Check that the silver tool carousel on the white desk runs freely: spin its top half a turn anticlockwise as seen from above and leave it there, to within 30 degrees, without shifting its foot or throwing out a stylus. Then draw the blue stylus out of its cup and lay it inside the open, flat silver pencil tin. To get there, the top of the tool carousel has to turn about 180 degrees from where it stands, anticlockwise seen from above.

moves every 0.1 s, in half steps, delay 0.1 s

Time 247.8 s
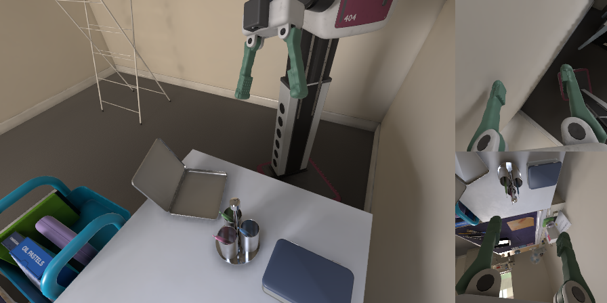C545 R505552323489580441549453427100e482507407 L678531415528588461406516469100e697492485

R368474437469610439500
R377502453475612435500
R394532465483612432500
R418560475490610432500
R447580483499606433500 L502502499
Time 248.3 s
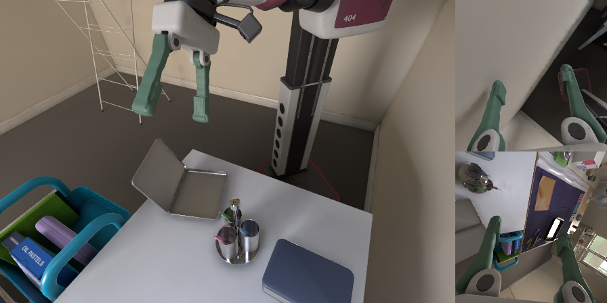C545 R474556311477581446435446447100e480530396 L678531415528588461406516469100e697492485

R478592488508600437500
R509596492512592443500
R533590492516582453500
R550578495522574461500
R559566499525564469500
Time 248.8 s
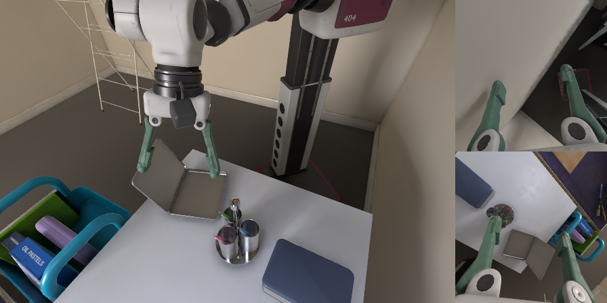C545 R477580308489596474402493518100e491543379 L678531415528588461406516469100e696492485

R564556502523554477500
R563544504522544483500
R555532506520536487500
R546522508516528492500
R533516507511518495500
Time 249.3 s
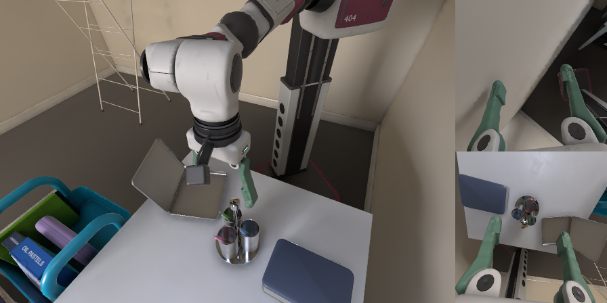C545 R493592309498600497416501555100e503545370 L678532415528588461406516469100e696492485

R519508504507510496500
hold
R500500500
hold
hold
R500506500500500500460
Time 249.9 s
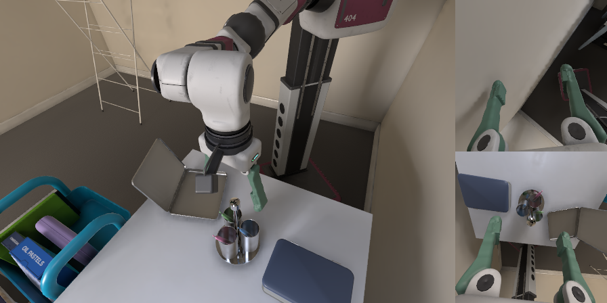C545 R496593309500600500419500559100e505545368 L678532415528588461406516469100e696492485

R501516502501500502460
R501528504501500502460
R499538503
R501548502
R501552502500500500460
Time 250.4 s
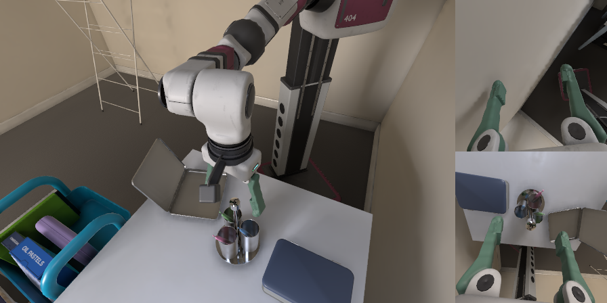C545 R496602310500600500419500559087e505549369 L678532415528588461406516469100e696492485

R499548503500500500460
R500540500500500500463
R500528500
R500514500
R500506500
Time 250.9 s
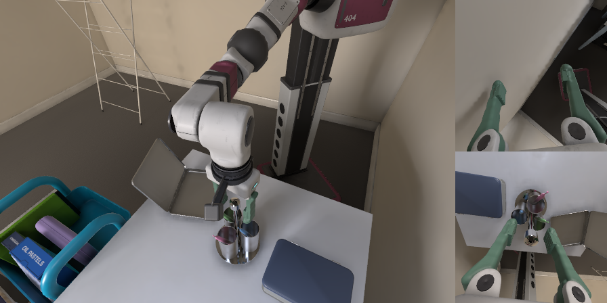C545 R496611310500600501419499559042e507552369 L678532415528588461406516469100e696492485

hold
hold
R500500500500500500460
R500500500500500500460
R501500502500500500460
hold
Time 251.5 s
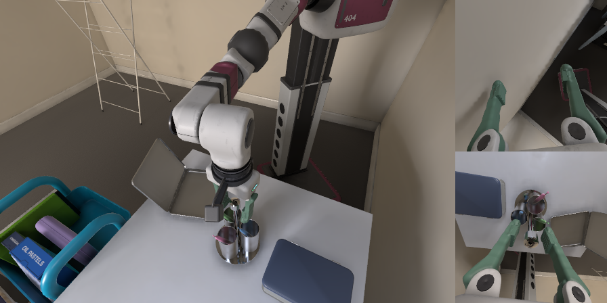C545 R496611310500600501419499559035e507552369 L678532415528588461406516469100e696492485

R500500500499500498465
hold
hold
hold
hold
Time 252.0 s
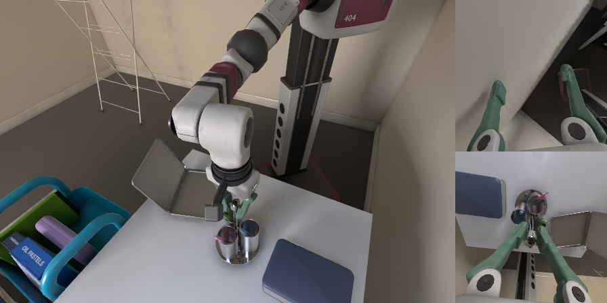C545 R496611310500600500419500559014e507553369 L678532415528588461406516469100e696492485

hold
R500498500
hold
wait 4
R500496500
hold
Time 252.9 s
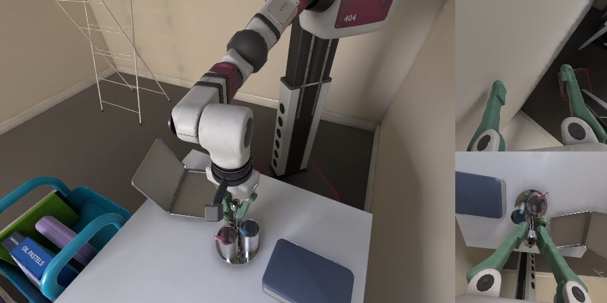C545 R496611310500600500419500559013e506553369 L678532415528588461406516469100e696492485

hold
hold
R501498502498484501500
R501500502498466501500
R500500500500444500500
R500500500500426500500 L501500502
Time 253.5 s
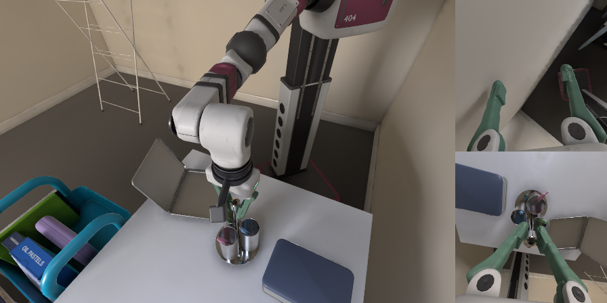C545 R496611310500600500410500543013e506553369 L678532415528588461406516469100e696492485

R501500502500410500500
R501500502500398500500
R501500502500394500500
R500500500500394500500
R500500500501394502500
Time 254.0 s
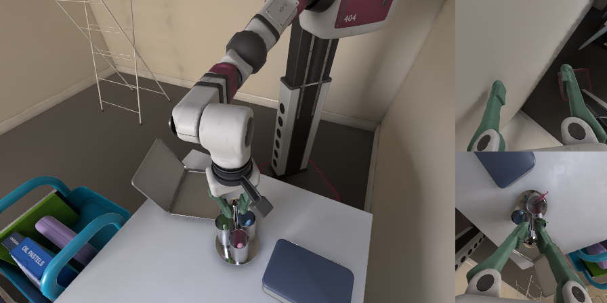C545 R496611310500600500411500454013e506553369 L678532415528588461406516469100e696492485

R501500502501392502500
R500500500500392500500
R498500501502394499500
R500500500500394500500
R500500500500394500500
